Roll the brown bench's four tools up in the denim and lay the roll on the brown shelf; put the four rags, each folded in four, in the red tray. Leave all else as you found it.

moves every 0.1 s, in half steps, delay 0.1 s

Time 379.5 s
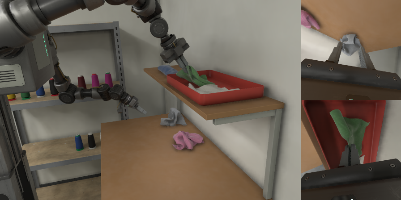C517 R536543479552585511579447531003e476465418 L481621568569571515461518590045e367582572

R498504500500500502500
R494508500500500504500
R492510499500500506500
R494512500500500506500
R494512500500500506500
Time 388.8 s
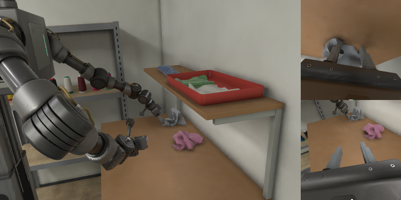C517 R481609457523534591597484481049e450543349 L510646588549587511478500598050e418561568

L503500488
hold
hold
L500500500
hold
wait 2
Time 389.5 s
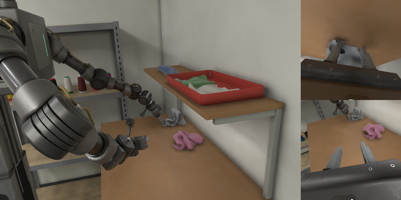C517 R481609457523534591597484481049e450543349 L510647585549587511478500598050e418562567

L500500500
L500502500
L502502500
L502502500
hold
L494502500
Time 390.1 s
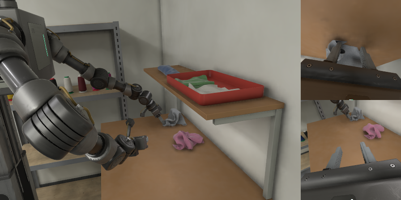C517 R481609457523534591597484481049e450543349 L511647586549587511478500598050e419561567

L490502497
L484504497
L480502496
L474506496
L468506494
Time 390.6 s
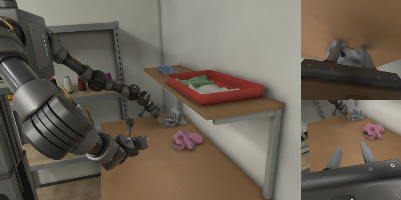C517 R481609457523534591597484481049e450543349 L507648585549587511478500598050e414564568

L460508493
L457512491
L453518490
L451522490
L447526490
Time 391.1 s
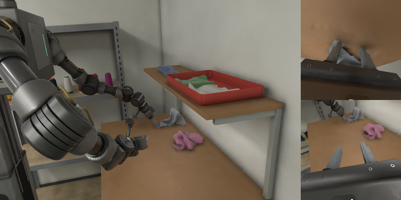C517 R480609456523534591597484481049e450543349 L498648582550586511478501597050e402571572

L447528490
L449532490
L450534492
L454536492
L458538493
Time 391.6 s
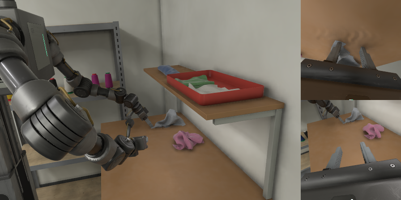C517 R480609456523534591597484481049e450543349 L489648580553584511478502597050e390575575

hold
L474538498501502512500
hold
hold
L476532498501500514500
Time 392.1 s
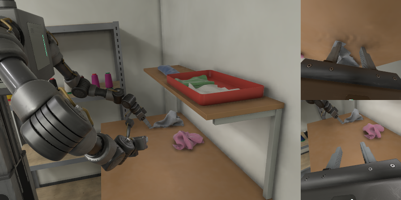C517 R480609456523534591597484481049e450543349 L487648580553584510478502598050e386576576

R502500504 L474524498503500518503
L474516498502502522500
L482506499500502524504
L492494495500502524500
L503484492498500524500
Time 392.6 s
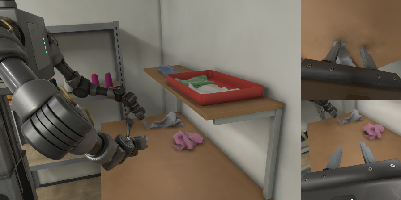C517 R480609457523534591597484481049e450543349 L483648579542590510479500598054e387575576

L511482489496500526500
L511488487496500526503
L513496483496500524500
L513502481494500522500
L513504485495500518500
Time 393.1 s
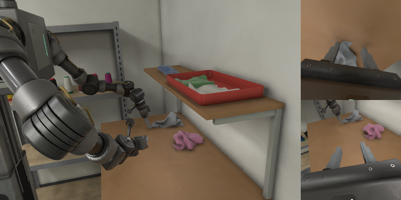C517 R481609457523534591597484481049e450543349 L486645576523597507479498598057e402571572

L509504489497500512500
L504502494500500506500
hold
hold
hold
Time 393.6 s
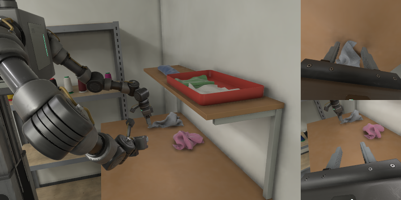C517 R481609457523534591597484481049e450543349 L487646574516599505479499598057e411566569

hold
hold
L502500498500500502500
L506502496498500502497
L510504495498498502500
L512506495498498502500
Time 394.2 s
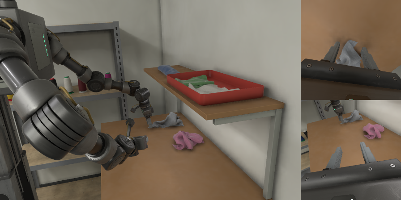C517 R481609457523534591597484481049e450543349 L488646574515599504479499598055e412566569

L512506495
L510508497
L508506497
L504504496500500500500
L500504498500500500497
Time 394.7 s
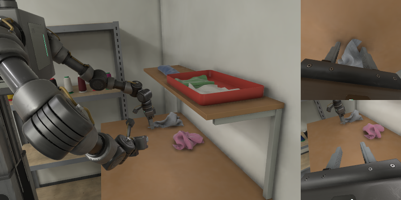C517 R481609457523534591597484481049e450543349 L491648573514599503478500598054e417563566

hold
hold
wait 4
L500502500
L500504500
L502504500
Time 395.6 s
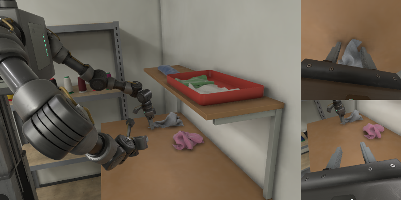C517 R481609457523534591597484481049e450543349 L491648572514599503478500598051e417563566

L502502500500500500490
hold
hold
hold
hold
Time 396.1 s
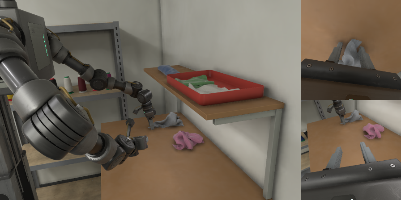C517 R480609457523534591597484481049e450543349 L491649572514599503479500598045e418563566

L500502502
L500504502500500500490
hold
L500502502500500500497
hold
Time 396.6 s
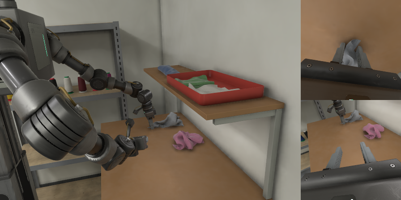C517 R480609456523534591597484481049e450543349 L491649572514599503479500598030e418562566

L500504502500500500490
L500504502500500500490
hold
hold
L500502500500500500491
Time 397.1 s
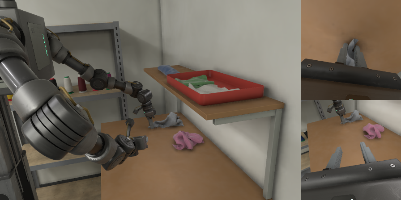C517 R480609457523534591597484481049e450543349 L491649573514599503479500598019e418562566

hold
L500504500
hold
L500504500500500500494
L500502500500500500494
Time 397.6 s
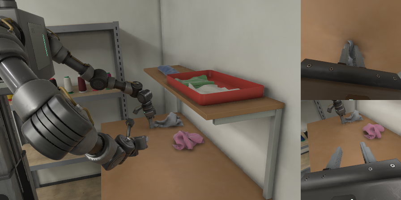C517 R480609457523534591597484481049e450543349 L491649572514599503479500598006e418562566

L498504500
hold
hold
hold
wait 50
L497494488502498498500
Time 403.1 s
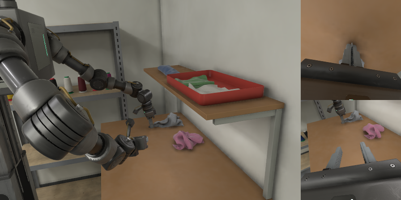C517 R480609457523534591597484481049e450543349 L491649572514599503479500598003e418563566

L496482474503494492500
L495466460505490486500
L492454453505488482500
L490448447503488482500
L488448447501488482500
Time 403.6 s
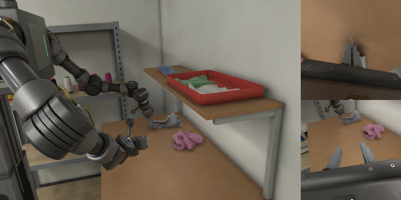C517 R481609457523534591597484481049e450543349 L490641564524597508472499596003e408570566

L490448449499488484500
L490448449499488484500
L490446449499486484500e464530467
L488446449497486484500
L488444449495488484500
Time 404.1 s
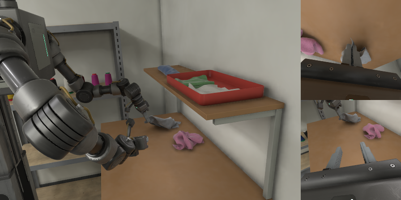C517 R481609457523534591597484481049e450543349 L487629552536593511462504592003e397579560

L490442451495488482500
L492442451493486483500
L492442453493486483500
L494440453491486483500
L492440453491488483500
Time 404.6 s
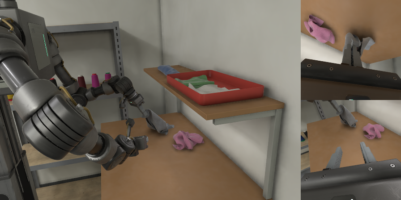C517 R481609457523534591597484481049e450543349 L484612538549586512452516586003e391584551

L493438455489486483500
L493438457487486483500
L495436458487486483500
L497434460485486485500
L499434462485486485500
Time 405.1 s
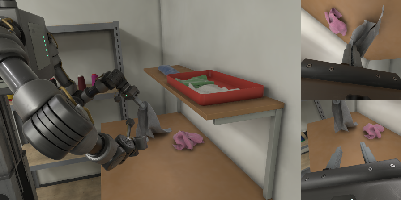C517 R481609457523534591597484481049e450543349 L483596526561579510445533577003e388586544

L499434462483486485500
L499430464481486483500
L498430468479486482500e512498481
L500428470477484484500e513496481
L500428470475484484500e516494473
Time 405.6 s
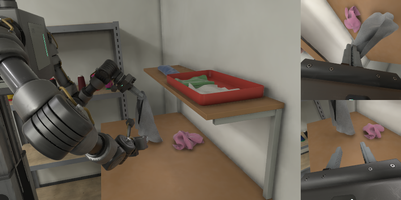C517 R481609457523534591597484481049e450543349 L482578517571571505443553562003e390586537

L500426472473486484500e517494467
L498430476473486484500e514494469
L498432480471486486500
L497436484473486486500
L497450490477490488500
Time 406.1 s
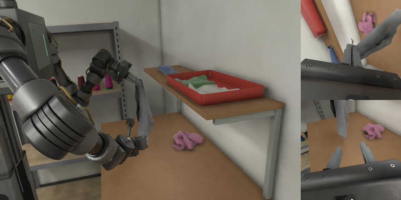C517 R481609457523534591597484481049e450543349 L482561511579562499444572541003e394585528

L496466496485494493500
L498484500492496497500
L500494500
L500500500
hold
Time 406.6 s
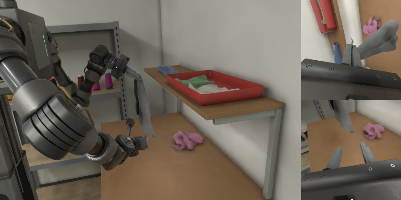C517 R481609457523534591597484481049e450543349 L482553509582557497446579529003e396584524

hold
hold
hold
hold
hold
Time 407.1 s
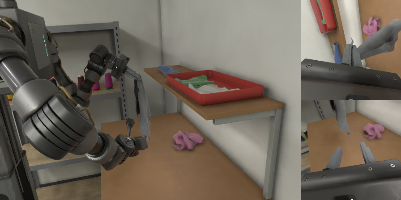C517 R481609457523534591597484481049e450543349 L482553509582557497446579529003e396584524

hold
hold
hold
hold
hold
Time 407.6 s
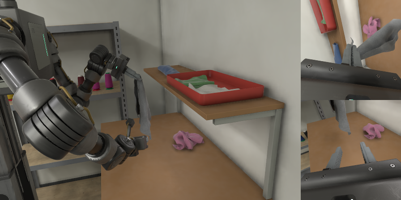C517 R481609457523534591597484481049e450543349 L482553509582557497446579529003e396584524

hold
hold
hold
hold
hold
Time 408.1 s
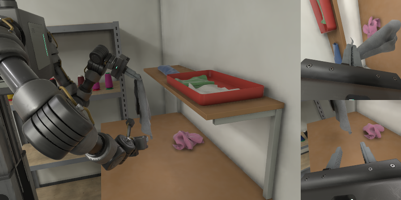C517 R481609457523534591597484481049e450543349 L482553509582557497446579529003e396584524

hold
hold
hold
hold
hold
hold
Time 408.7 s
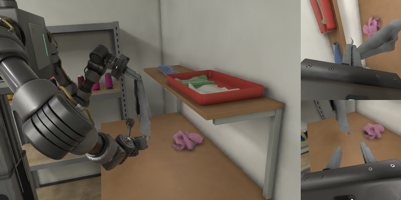C517 R481609457523534591597484481049e450543349 L482553509582557497446579529003e396584524

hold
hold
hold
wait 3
R489484511502500502500
R476466522506498502497
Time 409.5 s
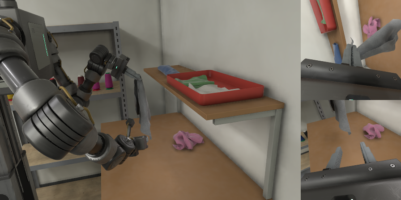C517 R481609457523534591597484481049e450543349 L482553509582557497446579529003e396584524

R465452533508498503500e506492500
R463446541508498503497
R464448549510498503500
R470454552510496503500
R474464552508496503500
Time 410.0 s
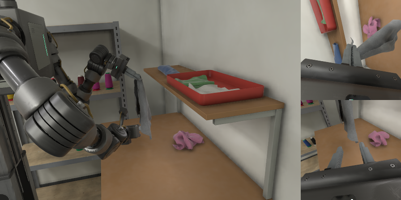C517 R473598466521529593597487482044e452542349 L482553509582557497446579529003e396584524

R480470553508496503496
R482478555508496503500
R486486555506496502500e519518542
R490496557504498502500e519518546
R498502558504498502497e516522551
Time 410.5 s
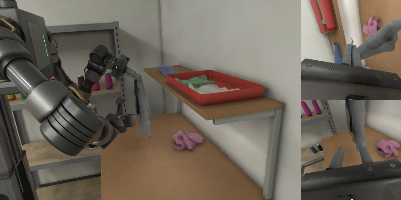C517 R467591480517523596598491484040e455546357 L482553509582557497446579529003e396584524

R507510561506496502500e516522555
R515518559504496502500
R516518551502496502500
R513514537
R509508519
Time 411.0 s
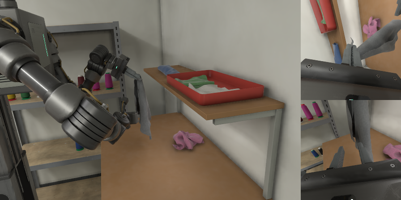C517 R469594495514520597599493487037e459551371 L482553509582557497446579529003e396584524

hold
hold
hold
R502504504500496500497
R505508510500494500495
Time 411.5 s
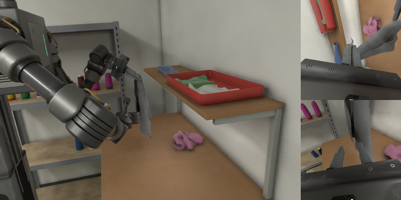C517 R470595497514520597599494487037e459552374 L482553509582557497446579529003e396584524

R507510519502492500500
R508514523500490500500
R506512525500488502500
R506512525500488502500
R504510528500488502500
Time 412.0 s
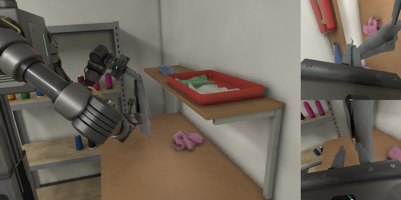C517 R472598501506520598600494495032e462552379 L482553509582557497446579529003e396584524

R504510528498490502500
R500508530498492502500
R498508528500492502500
R498506528500494502500
R500506530500494502500
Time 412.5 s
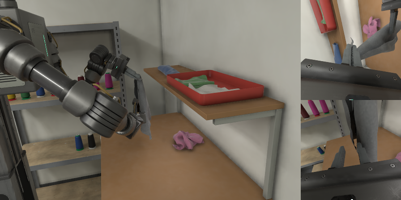C517 R473600508497520598600496504032e464552388 L482553509582557497446579529003e396584524

R498506530
R496504530500496500500
R496504522e504498524
R499502516
R499502508
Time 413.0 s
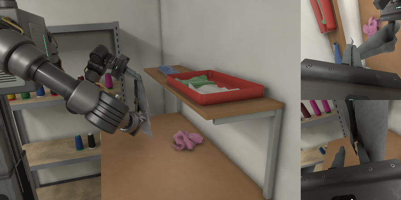C517 R472602516493520598600497508032e464553396 L482553509582557497446579529003e396584524

hold
hold
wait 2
R500498500500500500493
R500498500500500500483
R502500500
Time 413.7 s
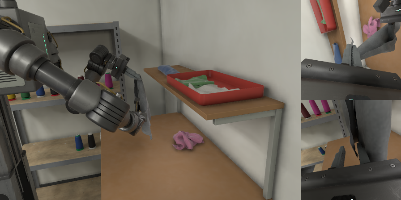C517 R472602517493520598600497508031e464553397 L482553509582557497446579529003e396584524

R502500500498500500491
R502500500
R504498500500500500495
hold
hold
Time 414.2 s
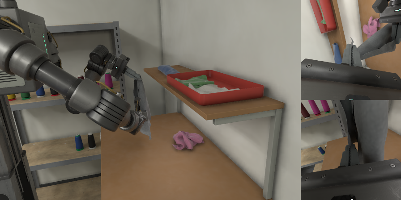C517 R473602517493521598600497508002e465553397 L482553509582557497446579529003e396584524

R500500500
hold
hold
hold
hold
hold
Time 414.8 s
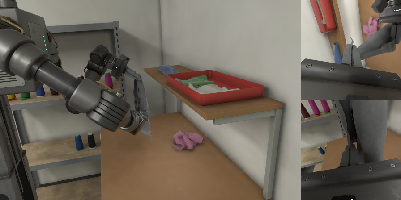C517 R473602517493520598600497508002e465553397 L482553509582557497446579529003e396584524

hold
hold
R503498486496502500500 L506504498494500496500
R506496470494504500500 L512510497488500493500
R510492453492504497500 L516516495483500491500
R512490443488504497500 L519520493479500490500
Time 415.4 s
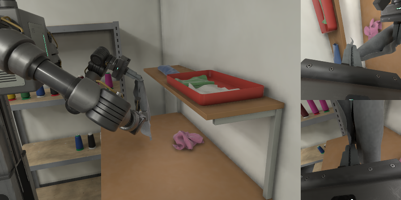C517 R473601515494523597600497507002e465551394 L483554509583555495448581526003e395585526

R515486439486506497500 L519522491477498492500
R515482441484506495500e514456447 L517522491475500492500
R514480443483506493500e516450449 L515522491474502494500e486504549
R516478445481508492500e514448451 L511524491474502496500e479508514
R516474445479508492500e511448455 L507522488474504498500e479510482
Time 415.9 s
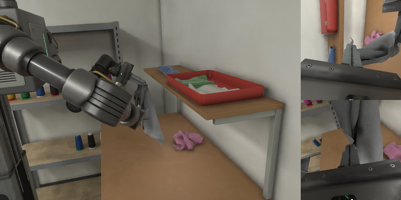C517 R478597498502536593600492501002e468541380 L488560507587546483454589506003e391586538

R516470443477508490500e511442457 L505524486474504500500e480508476
R516468445477510488500e511440463 L503522488476506500500e487504493
R516468447475510488500 L501524490476506502500
R518464449473512486500 L498524494474506504500
R518462451473512486500 L496524494473506508500
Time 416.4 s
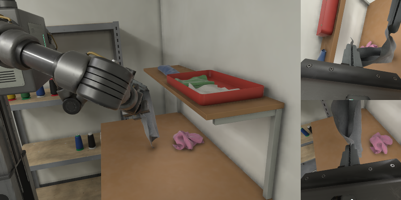C517 R482589483514555583598482495002e471527369 L489566504586541469453587487003e386588535

R515460455473512484500 L494522494475506510500
R515460457473512482500 L495522492475506510500
R513458461471512482500 L494524494475506512500
R513456465471512480500 L492524497475506514500
R512456473473512480500e525424538 L490522499475506516500
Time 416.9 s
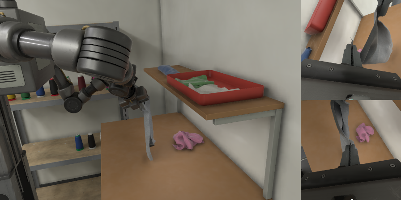C517 R486578472532569565593466491002e474511366 L488572502580540456444578470003e385588541

R512456479475510480500e526416552 L488522499475506518500
R509456487477510480500 L486520501476506520500e505492537
R507456492477510480500 L486520503476506520500e507490541
R504456498479508480500 L486518505476504522500e509488537
R504454500481508481500 L485520507478504526500e511486545
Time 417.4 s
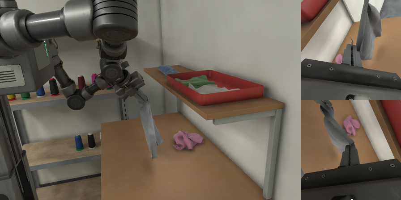C517 R488567467550573547585448492002e480490379 L484578502570542443431559458003e386586549

R504458502485506483500 L485516509480502527500e512480557
R504460502485506485500 L485514509480502529500e511478563
R502466506487506485500 L485514511482502529500e513474561
R501466510489504485500 L487512515484500529500e514472559
R501474512491504489500 L489512515488500523500e510476549
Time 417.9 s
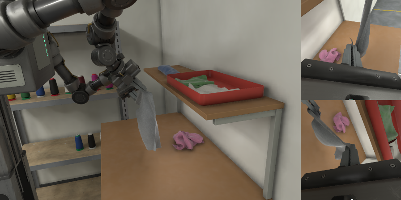C517 R489557467561570537577436495002e479469405 L481581504560546434420534451003e389581562

R499482508492502493500 L491508511493500517500e507482535
R500490502 L496504506497500510500e505490518
L498504504
hold
hold
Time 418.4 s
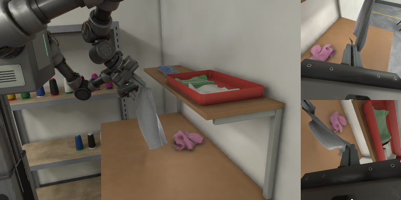C517 R489553470565568533573432497002e476463417 L480582506554548431417519448004e391577570

hold
hold
hold
hold
hold
